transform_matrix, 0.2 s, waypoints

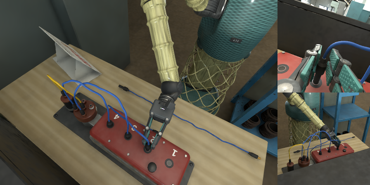R 954 -291 1053, 99 -7 -14, -7 -100 0, 21. Camera 1123 -275 1566, -55 -20 -81, -35 94 1
matrix: 0.140 -0.072 0.988 0.954 -0.007 -0.997 -0.072 -0.291 0.990 0.004 -0.140 1.053; gripper: 0.021

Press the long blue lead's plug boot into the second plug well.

matrix: 0.145 -0.072 0.987 0.954 -0.004 -0.997 -0.072 -0.292 0.989 0.006 -0.145 1.045; gripper: 0.010
